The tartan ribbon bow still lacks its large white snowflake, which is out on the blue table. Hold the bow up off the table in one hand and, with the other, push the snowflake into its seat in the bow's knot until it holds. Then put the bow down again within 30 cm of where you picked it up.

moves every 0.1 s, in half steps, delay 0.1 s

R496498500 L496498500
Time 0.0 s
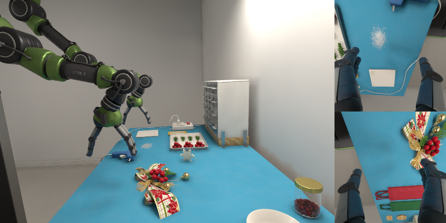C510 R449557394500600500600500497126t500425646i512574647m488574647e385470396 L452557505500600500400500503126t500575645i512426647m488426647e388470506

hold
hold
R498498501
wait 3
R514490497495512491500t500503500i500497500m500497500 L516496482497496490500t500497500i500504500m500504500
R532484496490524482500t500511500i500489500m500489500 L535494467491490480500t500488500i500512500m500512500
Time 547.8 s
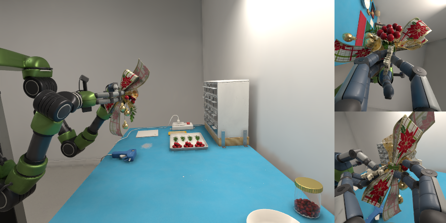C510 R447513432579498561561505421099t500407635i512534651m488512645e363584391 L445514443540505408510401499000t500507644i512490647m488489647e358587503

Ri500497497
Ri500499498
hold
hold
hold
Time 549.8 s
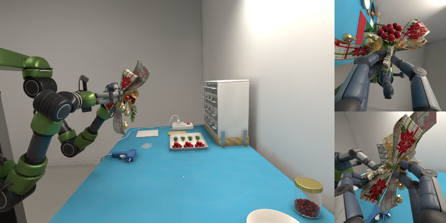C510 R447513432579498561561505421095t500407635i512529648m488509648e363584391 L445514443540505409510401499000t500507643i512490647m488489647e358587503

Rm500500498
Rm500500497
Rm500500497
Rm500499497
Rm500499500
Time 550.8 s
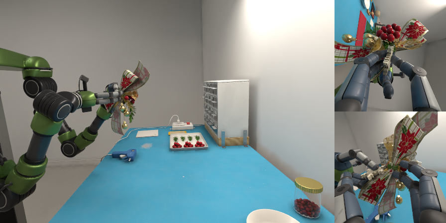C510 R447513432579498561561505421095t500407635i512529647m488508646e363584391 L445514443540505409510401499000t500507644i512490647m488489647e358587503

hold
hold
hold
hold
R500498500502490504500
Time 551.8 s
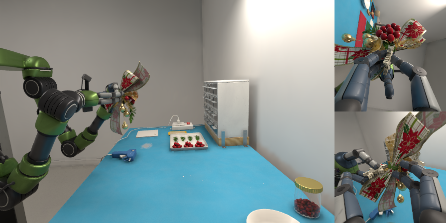C510 R447513431569501573572509432095t500407635i512529647m488509647e367581389 L445514443540505409510401499000t500507644i512490647m488489647e358587503

R502496495503464510500
R502496495503464510500m500498500
R502496495504466511500m500498500
R503496496504466511500m500498500
R503496496502466512500
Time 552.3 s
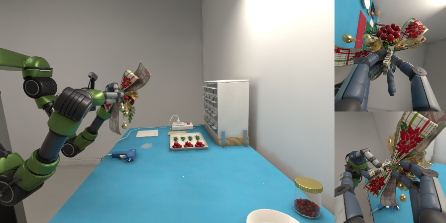C510 R448513430549503587586517452094t500407635i512529647m488508647e375575386 L445514443540505409510401499000t500507644i512490647m488489647e358587503

R504498498501464511500m500499499
R504498498503464510500m500500499
R504498498503464510500m500501499
R504498498504466511500m500503500
R504496498503468510500m500502500
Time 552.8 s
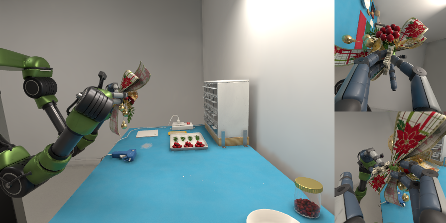C510 R448513430525504597594524474094t500407635i512529647m488507646e383568385 L445514443540505409510401499000t500507644i512490647m488489647e358587503

R502496499502476508500m500501501
Rm500500501
R498498501m500499501
Ri500500501m500498501
hold
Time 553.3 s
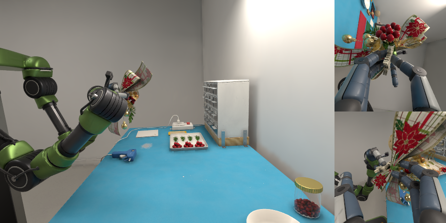C510 R449513429513504599595529487095t500407635i512529647m488509647e388564385 L445514443540505409510401499000t500507644i512490647m488489647e358587503

Rm500497500
Rm500498499
Rm500498498
Ri500501499m500499497
Rm500501497
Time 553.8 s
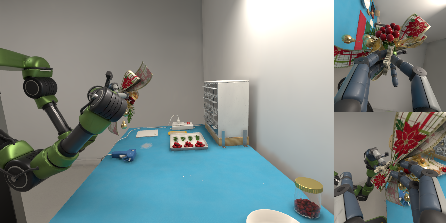C510 R449513429513504599595529487094t500407635i512529648m488507647e388564385 L445514443540505409510401499000t500507643i512490647m488489647e358587503

Ri500502498m500502498
Rm500503500
Ri500502500m500503502
Ri500501501m500503504
Ri500500502m500499503
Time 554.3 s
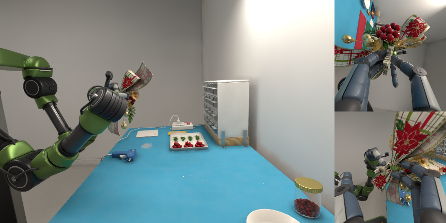C510 R449513429513504599595529487096t500407635i512530646m488509645e388564385 L445514443540505409510401499000t500507644i512490647m488489647e358587503

Ri500498503m500497502
Ri500496503m500496502
Ri500495502m500496500
Ri500495500m500497499
Ri500497497m500499497
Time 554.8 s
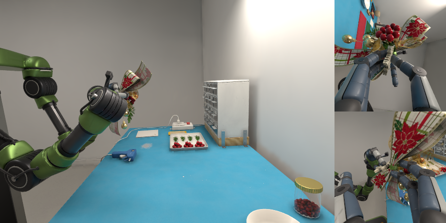C510 R449513429513504599595529487093t500407635i512528649m488506649e388564385 L445514443540505409510401499000t500507643i512490647m488489647e358587503

Ri500503497m500506498
Ri500508497m500510499
Ri500509496m500510499
Ri500508497m500509500
Ri500504499m500504501
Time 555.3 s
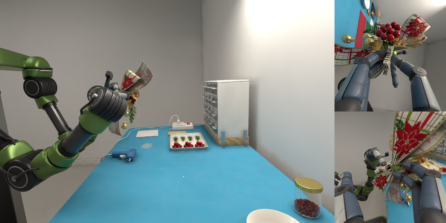C510 R449512429513504599595529487098t500407635i512533645m488512645e388564385 L445514443540505409510401499000t500507644i512490647m488489647e358587503

Ri500499502m500499503
Ri500491504m500490501
Ri500490504m500490501
Ri500490503m500490500
Ri500491502m500490499
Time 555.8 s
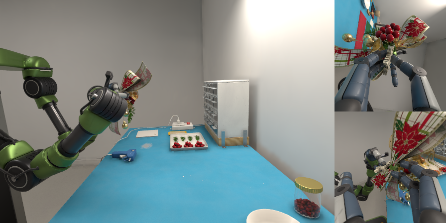C510 R449513429513504599595529487093t500407635i512528648m488507647e388564385 L445514443540505409510401499000t500507643i512490647m488489647e358587503

Ri500494501m500493499
Ri500499499m500498498
Ri500507497m500506499
Ri500510497m500510499
Ri500510496m500510499
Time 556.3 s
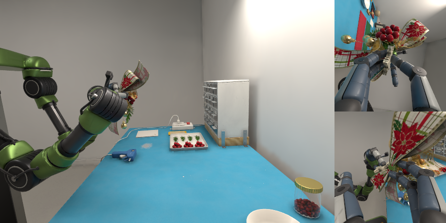C510 R449513429513504599595529487091t500407635i512526648m488504646e388564385 L445514443540505408510401499000t500507643i512490647m488489647e358587503

Ri500510496m500511499
Rm500510500
Ri500502500m500507502
Ri500495504m500500504
Ri500491504m500490501
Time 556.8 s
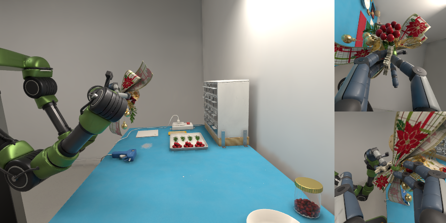C510 R449512429512504599595529487101t500407635i512536644m488514645e388564385 L445514442540505409510401499000t500507643i512490647m488489647e358587503

Ri500490504m500490501
Ri500490503m500490500
Ri500490502m500490500
Ri500493500m500493499
Ri500498497m500499498
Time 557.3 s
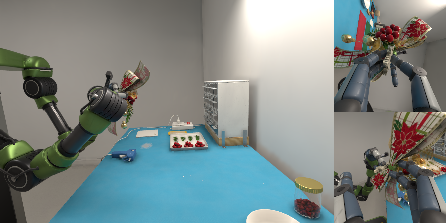C510 R449513429513504599595529487090t500407635i512524650m488503648e388564385 L444514443540505409510401499000t500507643i512490647m488489647e358587503

Ri500509497m500505498
Ri500510497m500510500
Ri500510496m500510499
Ri500510496m500510499
Ri500506498m500510499
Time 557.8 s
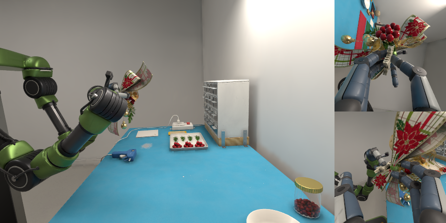C510 R449513429513504599595529487096t500407635i512532645m488509646e388564385 L445514443540505409510401499000t500507643i512490647m488489647e358587503

Ri500502502m500507502
Ri500493504m500502504
Ri500491504m500491502
Ri500490503m500490501
Ri500490503m500490501
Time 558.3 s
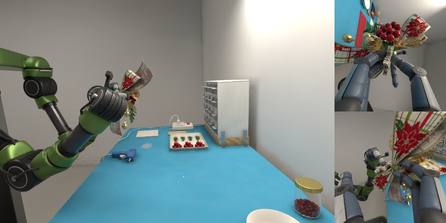C510 R449513429513504599595529487096t500407635i512530647m488510647e388564385 L445514443540505409510401499000t500507643i512490647m488489647e358587503

Ri500491501m500489499
Ri500494500m500492498
Ri500500497m500497497
Ri500510497m500509499
Ri500510497
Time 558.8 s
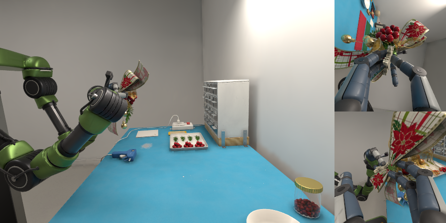C510 R449513429513504599595529487089t500407635i512523648m488501646e388564385 L444514443540505408510401499000t500507643i512490647m488489647e358587503

Rt500508505i500510496m500510499
Rt500519510i500507498m500511499
Rt500517508i500502500m500508500
Rt500523509i500497503m500501502
Rt500521506i500490504m500493502
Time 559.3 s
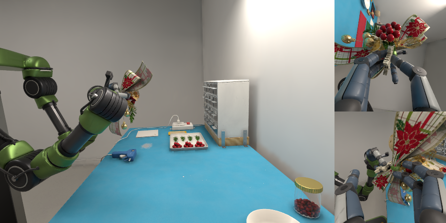C510 R449512429512504599595529487083t500423644i512534645m488513645e388564385 L445514442540505409510401499000t500507643i512490647m488489647e358587503

Rt500520504m500490501
Rt500515501i500490503m500490501
Rt500513499i500492501m500490500
Rt500513498i500496499m500493499
Rt500513497i500503497m500499498
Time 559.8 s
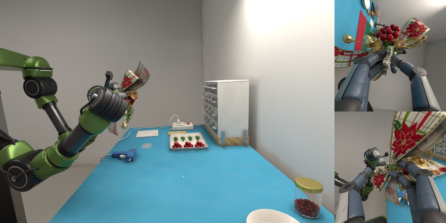C510 R449513429513504599595529487049t500448649i512524650m488504648e388564385 L444514443540505409510401499000t500507643i512490647m488489647e358587503

Ri500510497m500507499
Rt500505498i500510496m500510499
Ri500509496m500510499
Rt500501500i500509497m500511499
Ri500505500m500510500
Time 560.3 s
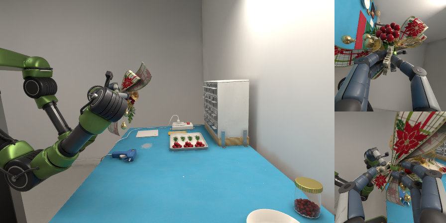C510 R449513429513504599595529487043t500461645i512532644m488509645e388564385 L445514443540505409510401499000t500507643i512490647m488489647e358587503

Ri500501504m500506502
Ri500491504m500499503
Ri500490504m500490501
Ri500490503m500490501
Ri500489502m500490501
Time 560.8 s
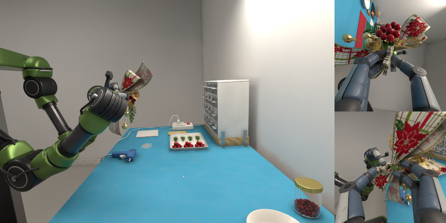C510 R449513429513504599595529487041t500461646i512529648m488510647e388564385 L445514443540505409510401499000t500507643i512490647m488489647e358587503

Ri500491500m500490500
Ri500495497m500493499
Ri500507497m500498497
Ri500510497m500509499
Ri500510497
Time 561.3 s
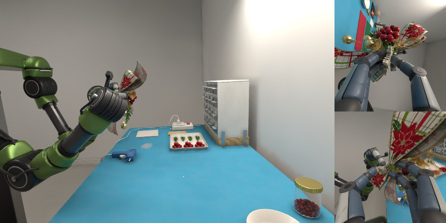C510 R449513429513504599595529487035t500461646i512525647m488502647e388564385 L444514443540505408510401499000t500507643i512490647m488489647e358587503

Ri500510496m500510499
Ri500508498m500511499
Ri500505500
Ri500499504m500505501
Ri500491504m500499503
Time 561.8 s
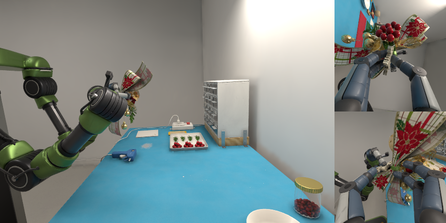C510 R449512429512504599595529487046t500461646i512536644m488513645e388564385 L445514442540505409510401499000t500507643i512490647m488489647e358587503

Ri500490504m500490501
Ri500490503m500490501
Ri500488501m500490501
Ri500491499m500490500
Ri500495496m500493499
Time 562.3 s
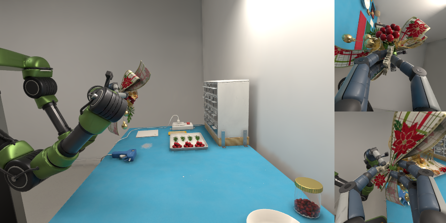C510 R449513429513504599595529487036t500461646i512524650m488505648e388564385 L444514443540505409510401499000t500507643i512490647m488489647e358587503

Ri500507497m500498498
Ri500510497m500508499
Ri500510497m500510500
Ri500512497m500510499
Ri500510499m500510499
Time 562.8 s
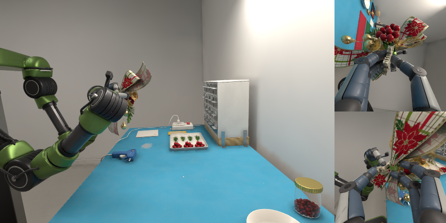C510 R449513429513504599595529487039t500461646i512530645m488506646e388564385 L445514443540505408510401499000t500507643i512490647m488489647e358587503

Ri500506502m500509499
Ri500495504m500506501
Ri500491504m500500503
Ri500490504m500490501
Ri500489502m500490501
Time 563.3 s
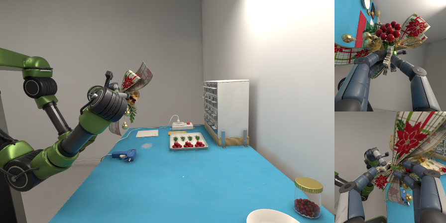C510 R449512429513504599595529487044t500461646i512532648m488513646e388564385 L445514443540505409510401499000t500507643i512490647m488489647e358587503

Ri500487500m500490501
Ri500490497m500490500
Ri500497496m500493499
Ri500508497m500499498
Ri500510497m500509499
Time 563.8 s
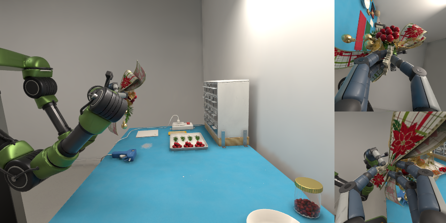C510 R449513429513504599595529487033t500461646i512522647m488501647e388564385 L444513443540505408510401499000t500507643i512490647m488489647e358587503

Ri500511497m500510499
Ri500513498m500510499
Ri500511501m500511499
Ri500505503m500509500
Ri500492504m500505502
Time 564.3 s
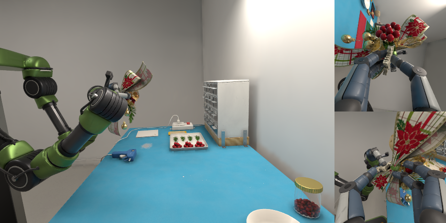C510 R449512429512504599595529487046t500461646i512538645m488512645e388564385 L445514443540505409510401499000t500507643i512490647m488489647e358587503

Ri500490504m500497503
Ri500490503m500490501
Ri500487501m500490501
Ri500487499m500490501
Ri500489496m500490500
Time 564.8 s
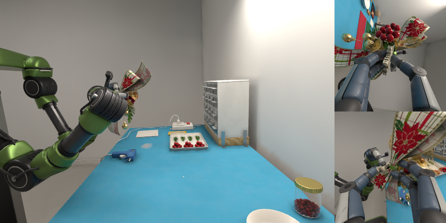C510 R449513429513504599595529487038t500461646i512526649m488506647e388564385 L445514443540505409510401499000t500507643i512490647m488489647e358587503

Ri500500497m500494499
Ri500510497m500501497
Ri500510497m500510500
Ri500511497m500510499
Ri500512498m500510499
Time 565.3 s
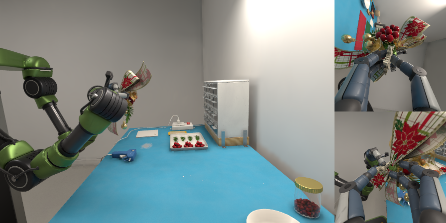C510 R449513429513504599595529487039t500461646i512529645m488505646e388564385 L445514443540505408510401499000t500507643i512490647m488489647e358587503

Ri500510501m500510499
Ri500503504
Ri500491504m500504502
Ri500490504m500498503
Ri500489503m500490501
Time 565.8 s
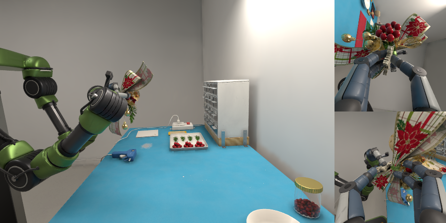C510 R449512429513504599595529487047t500461646i512537647m488514645e388564385 L445514443540505409510401499000t500507643i512490647m488489647e358587503

Ri500486501m500490501
Ri500487498m500490500
Ri500493496m500490499
Ri500505497m500495499
Ri500510497m500501498
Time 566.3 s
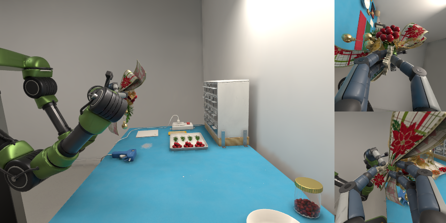C510 R449513429513504599595529487033t500461646i512521648m488502647e388564385 L444513443540505408510401499000t500507643i512490647m488489647e358587503

Ri500510497m500510500
Ri500511497m500510499
Ri500511499m500510499
Ri500508502m500511499
Ri500499504m500508501
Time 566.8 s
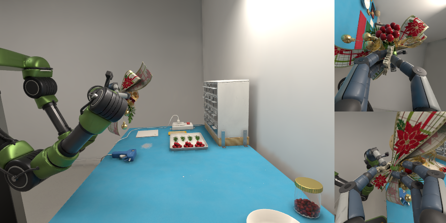C510 R449512429513504599595529487043t500461646i512534644m488509646e388564385 L445514443540505408510401499000t500507643i512490647m488489647e358587503

Ri500490504m500504503
Ri500490504m500495503
Ri500488502m500490501
Ri500486500m500490501
Ri500488497m500488499
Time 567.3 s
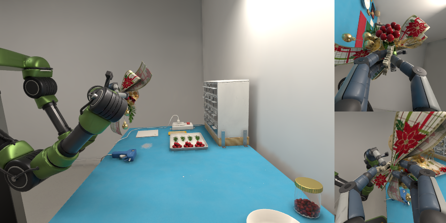C510 R449513429513504599595529487041t500461646i512529650m488511648e388564385 L445514443540505409510401499000t500507643i512490647m488489647e358587503

Ri500497496m500490498
Ri500509497m500496497
Ri500510497m500505498
Ri500511497m500509499
Ri500512498
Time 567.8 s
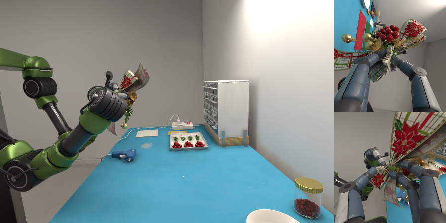C510 R449513429513504599595529487038t500461646i512529646m488503646e388564385 L445514443540505408510401499000t500507643i512490647m488489647e358587503

Ri500510500m500509501
Ri500506503m500509502
Ri500493504m500507503
Ri500491504m500504504
Ri500490504m500498503
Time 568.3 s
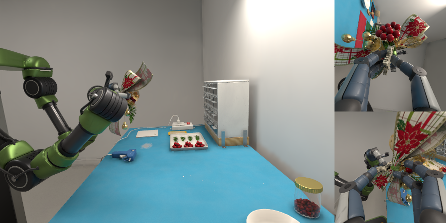C510 R449512429513504599595529487046t500461646i512536647m488512647e388564385 L445514443540505409510401499000t500507643i512490647m488489647e358587503

Ri500486501m500494502
Ri500485498m500491499
Ri500489496m500490497
Ri500500497m500493495
Ri500510497m500501497
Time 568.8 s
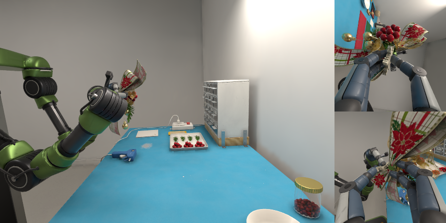C510 R449513429513504599595529487035t500461646i512522648m488505648e388564385 L444513443540505409510401499000t500507643i512490647m488489647e358587503

Ri500510497m500510499
Ri500510497m500511499
Ri500512498m500509501
Ri500509501m500506503
Ri500504504m500501504
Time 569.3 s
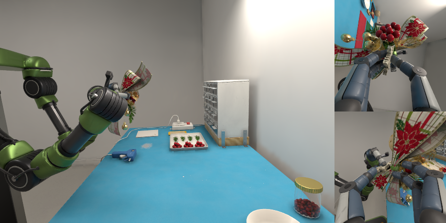C510 R449512429513504599595529487044t500461646i512534644m488511645e388564385 L445514443540505409510401499000t500507643i512490647m488489647e358587503

Ri500491504m500494502
Ri500490504m500490501
Ri500489503m500488499
Ri500487501m500489498
Ri500489498m500493496
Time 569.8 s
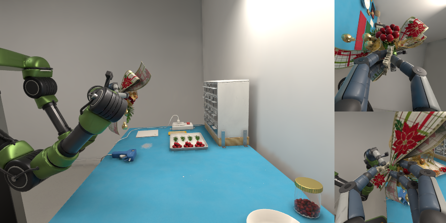C510 R449513429513504599595529487037t500461646i512528650m488504648e388564385 L445514443540505409510401499000t500507643i512490647m488489647e358587503

Ri500495497m500502498
Ri500508497m500506499
Ri500510497m500508501
Ri500510497m500509502
Ri500510497m500509502
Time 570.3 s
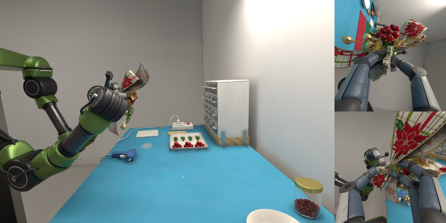C510 R449512429513504599595529487039t500461646i512529646m488506646e388564385 L445514443540505408510401499000t500507643i512490647m488489647e358587503

Rm500509502
Ri500503501
Ri500496504m500503501
R498498501500500504500t500508500i500492503m500505500
R498498501504502511500t500512500i500489501
